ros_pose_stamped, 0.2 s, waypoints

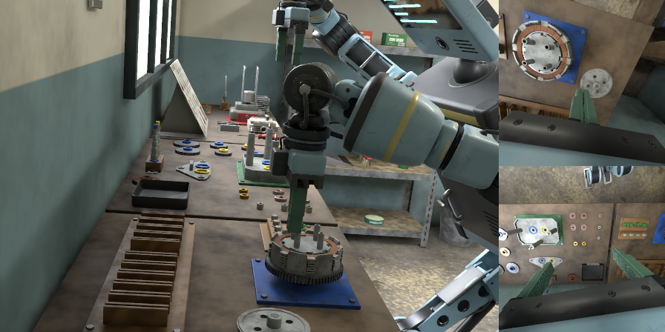R 458 -295 362, 0 0 -100, 0 100 0, 110. L 631 289 147, 1 -2 -100, 20 98 -1, 0. Base. Camera 946 1064 434, -28 -93 -24, -96 27 8
right_pose: {position: {x: 0.4577, y: -0.2953, z: 0.3622}, orientation: {x: 0.000, y: 1.000, z: 0.000, w: 0.000}}
right_gripper: {position: 0.1100}
left_pose: {position: {x: 0.6308, y: 0.2894, z: 0.1474}, orientation: {x: 0.101, y: 0.995, z: -0.008, w: 0.006}}
left_gripper: {position: 0.0001}
base: {forward: 0.0000, left: 0.0000, turn_left: 0.000}

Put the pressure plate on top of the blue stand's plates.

right_pose: {position: {x: 0.4579, y: -0.2952, z: 0.3620}, orientation: {x: 0.000, y: 1.000, z: 0.000, w: 0.000}}
left_pose: {position: {x: 0.6390, y: 0.3013, z: 0.1351}, orientation: {x: 0.133, y: 0.991, z: -0.008, w: 0.006}}
left_gripper: {position: 0.0364}
